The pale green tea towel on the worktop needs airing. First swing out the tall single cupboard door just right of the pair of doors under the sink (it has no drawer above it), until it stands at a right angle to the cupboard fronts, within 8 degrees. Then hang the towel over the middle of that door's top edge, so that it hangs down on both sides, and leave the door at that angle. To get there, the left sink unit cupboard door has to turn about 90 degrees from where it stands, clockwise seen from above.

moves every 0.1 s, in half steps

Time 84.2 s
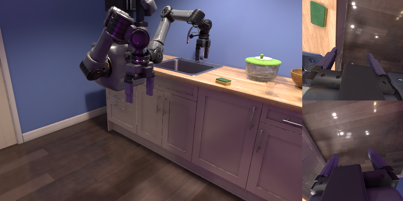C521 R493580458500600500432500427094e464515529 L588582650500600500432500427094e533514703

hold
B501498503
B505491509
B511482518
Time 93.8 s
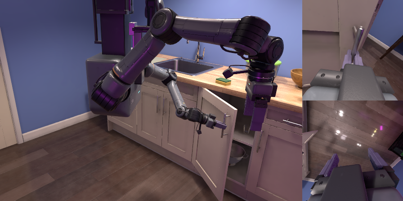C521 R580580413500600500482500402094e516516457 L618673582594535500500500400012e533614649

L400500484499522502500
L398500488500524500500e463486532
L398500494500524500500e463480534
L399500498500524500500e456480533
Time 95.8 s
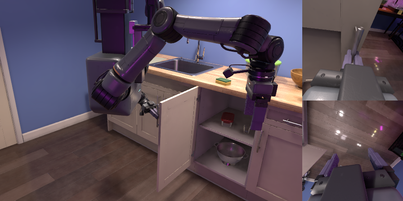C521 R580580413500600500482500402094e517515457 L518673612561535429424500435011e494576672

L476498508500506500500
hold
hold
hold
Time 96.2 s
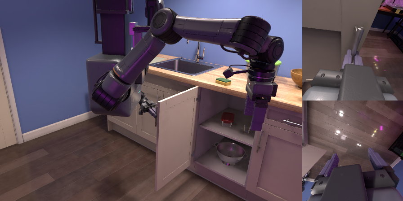C521 R580580413500600500482500402094e516515457 L516673614560535428423500436011e493575672

L491500495500502500524
hold
hold
L491500495
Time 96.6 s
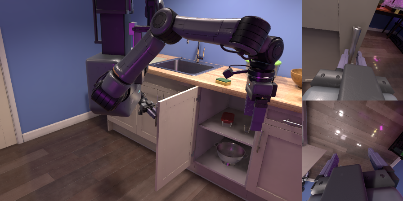C521 R580580412500600500482500402094e516515457 L514673613560535428423500436034e493575672

L498500499500500500500
hold
L499500502
L489496513
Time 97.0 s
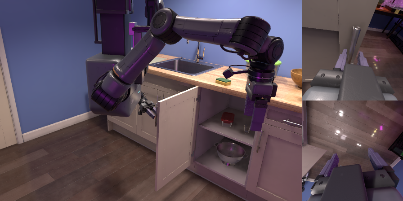C521 R580580412500600500482500402094e516516457 L514672614560535428423500436035e493575672

L480488527
L472482537
L466480541
L471484534
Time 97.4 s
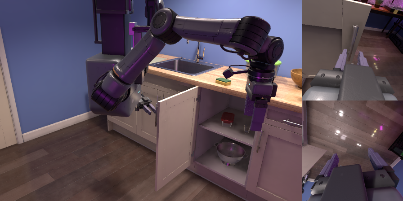C521 R580580413500600500482500402094e516516457 L508669622559535428423500436035e493573672

L481488525
L489494513
hold
hold
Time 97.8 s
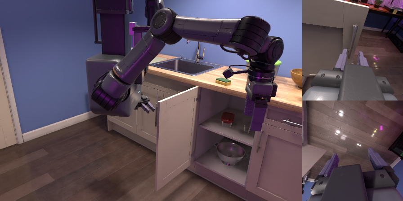C521 R580580412500600500482500402094e516516457 L505667624560535428423500436035e492573672

hold
B499503502
B498510508
B496519517
B493529526
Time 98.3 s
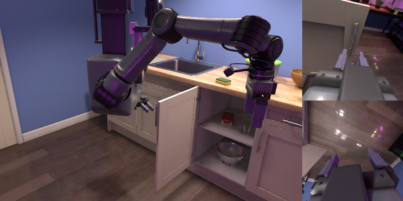C521 R583580419500600500485500401094e518515462 L503668629561535429425500434035e489574677

B491538534
B489546540
B487552546
B485557551
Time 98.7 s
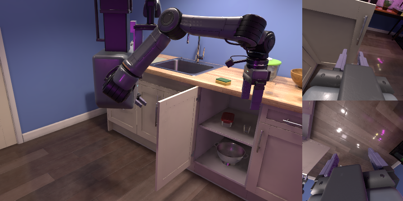C521 R593580455500600500497500400094e524515490 L489667653570535437433500426035e469574699

B484561555
B483563557
B483564558
B483563557
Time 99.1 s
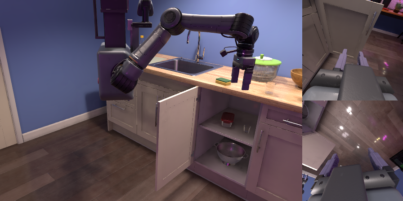C521 R601580508500600500514500401094e527516530 L463667685580535450447500415035e436574726

B483561555
B485557551
B487551546
L503500497 B489544540
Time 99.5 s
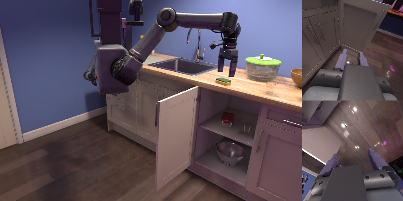C521 R599581557500600500530500405094e523516566 L435667710586535464461500408035e401574745

B491536533
B493528525
B496519517
B498509508
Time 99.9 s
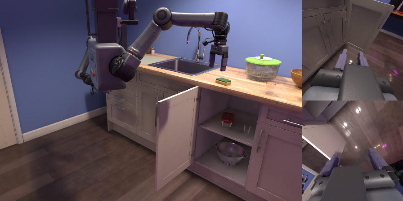C521 R595581581500600500538500407094e518516584 L419667720589535471469500405035e383573753

hold
hold
hold
hold
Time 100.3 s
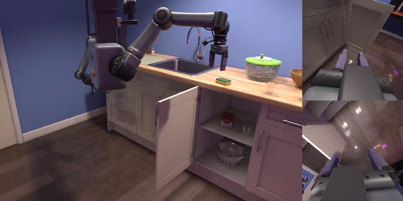C521 R595580581500600500538500407094e518516585 L419667720589535471469500405035e382573753

hold
hold
L514488503502502507540
L532474507505506517540
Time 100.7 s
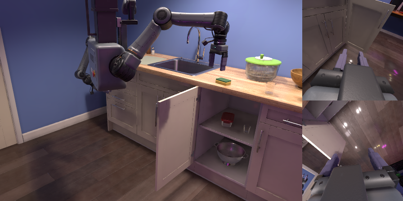C521 R595580581500600500538500408094e518516585 L420666720588537471469500405035e382569752

L546460514507510524540
L557450518509510529540
L562444522510508533538
L563442526509506535500
